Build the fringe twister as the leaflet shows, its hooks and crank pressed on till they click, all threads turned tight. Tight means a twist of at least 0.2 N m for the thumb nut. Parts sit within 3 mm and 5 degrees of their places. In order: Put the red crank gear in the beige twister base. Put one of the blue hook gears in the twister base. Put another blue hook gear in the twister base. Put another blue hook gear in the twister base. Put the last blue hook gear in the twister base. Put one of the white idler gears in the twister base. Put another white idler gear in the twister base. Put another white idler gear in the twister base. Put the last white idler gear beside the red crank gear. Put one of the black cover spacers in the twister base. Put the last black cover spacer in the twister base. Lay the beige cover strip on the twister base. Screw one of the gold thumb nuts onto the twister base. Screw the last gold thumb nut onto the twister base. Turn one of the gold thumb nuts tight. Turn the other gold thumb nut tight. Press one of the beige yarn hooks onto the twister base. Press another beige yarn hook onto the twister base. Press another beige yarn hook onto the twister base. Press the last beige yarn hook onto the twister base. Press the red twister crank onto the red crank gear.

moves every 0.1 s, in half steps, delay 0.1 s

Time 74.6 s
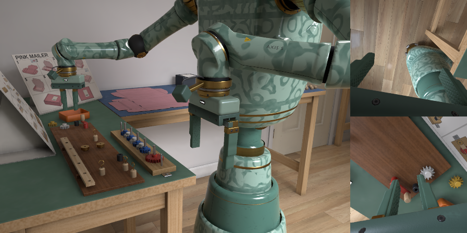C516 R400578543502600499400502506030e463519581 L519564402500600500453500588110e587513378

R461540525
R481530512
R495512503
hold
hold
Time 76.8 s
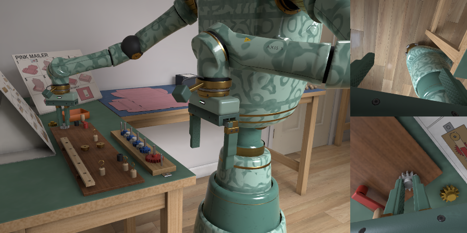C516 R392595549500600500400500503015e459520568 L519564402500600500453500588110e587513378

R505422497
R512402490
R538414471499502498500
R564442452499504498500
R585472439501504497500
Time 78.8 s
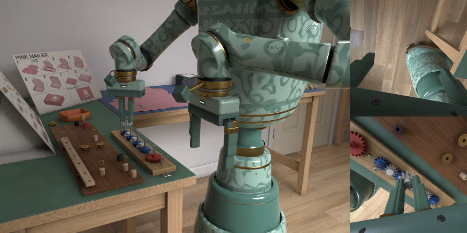C516 R466573491500600500401500517015e468532562 L519564402500600500453500588110e587513378

R573540447499504498500
R552570462
R529574482
R508556495498500501500
R500532500
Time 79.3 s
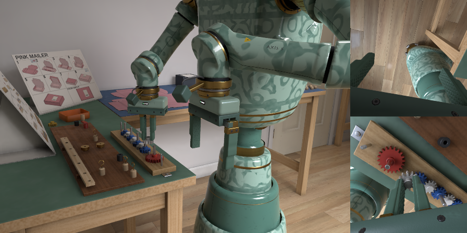C516 R482584478501600500402500519015e476539550 L519564402500600500453500588110e587513378

hold
hold
hold
hold
R501502502
R501506502499498498500
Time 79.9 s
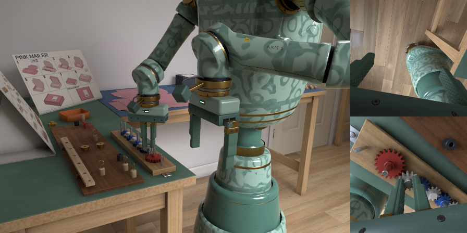C516 R482588478500600500402500519015e478541550 L519564402500600500453500588110e587513378

R501512502
R499514503
R500516500
R501516502
R501510502
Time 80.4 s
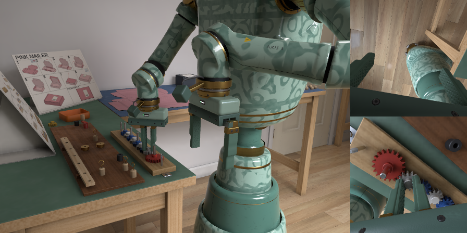C516 R482592478501600499402501519015e479541551 L519564402500600500453500588110e587512378

hold
hold
hold
R499500503500500500517
hold
hold
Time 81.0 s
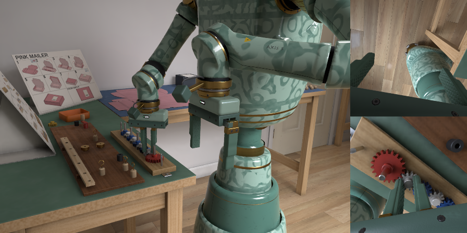C516 R482593478501600499402501519031e480542551 L519564402500600500453500588110e587513378

hold
R499488498
R499468498
R484452494500498500500
R458446486500496500500
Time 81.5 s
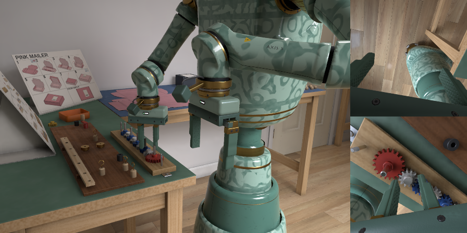C516 R482589478501600499402501518032e479541551 L519564402500600500453500588110e587513378

R435456480502494499500e469476477
R420478475502492499500
R424498477500492500500
R439510482500494500500
R463512490
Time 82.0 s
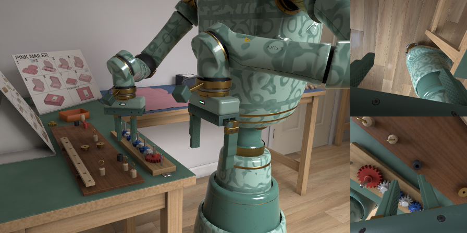C516 R466582473501600500401501513032e472535545 L519564402500600500453500588110e587513378

R483506496498498501500
hold
hold
hold
R500516500
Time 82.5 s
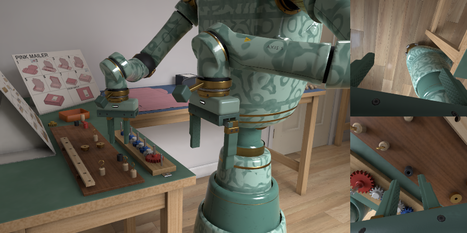C516 R461584472501600499401501511032e471535544 L519564402500600500453500588110e587513378

R500532500
R502540499
R502540499
R500536500
R501528502
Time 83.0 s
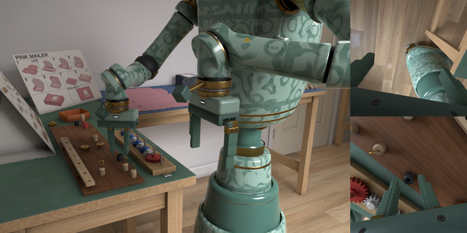C516 R461592472501600499401501511032e473536543 L519564402500600500453500588110e587513378

R501516502
hold
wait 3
R500498500501500502468
hold
R500498500500500500500
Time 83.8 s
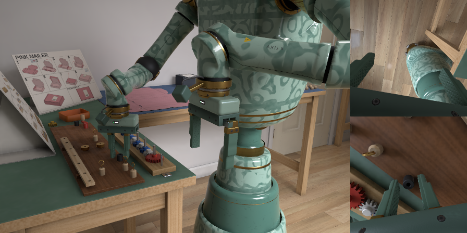C516 R461595472501600499401501511032e475537543 L519564402500600500453500588110e587513378

R500500500
R500496500
R502476499
R506452498
R523432492
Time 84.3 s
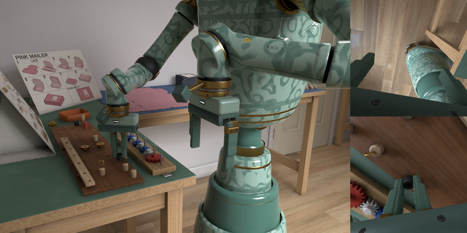C516 R461593472501600499401501511016e474537543 L519564402500600500453500588110e587513378

R546428483
R573448470
R592476463e524508459
R601496462e536514456
R600502463e539514456
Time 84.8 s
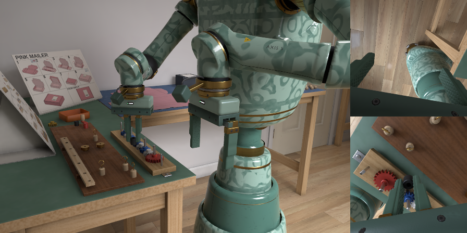C516 R474580466500600499401501511016e474536538 L519564402500600500453500588110e587513378

R582512469
R559518477
R531514490
R512506497
hold
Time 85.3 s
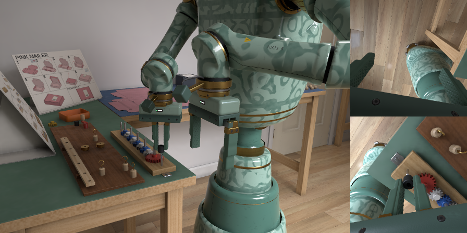C516 R493583459501600500401501511016e482539530 L519564402500600500453500588110e587513378

hold
R498502501
R497504499
R498508501
R500514500
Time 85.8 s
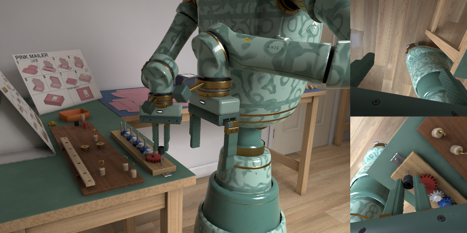C516 R492584459501600500401501511016e482539530 L519564402500600500453500588110e587512378

R500524500
R500534500
R498538501
R500536500
R498522501
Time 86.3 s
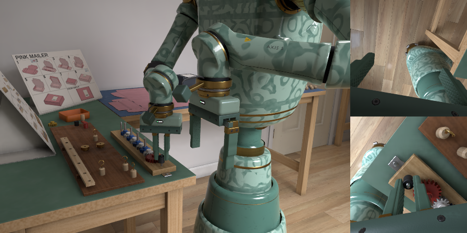C516 R492591459501600500401501511016e484540531 L519564402500600500453500588110e587512378

hold
hold
R500500500500500500516
hold
hold
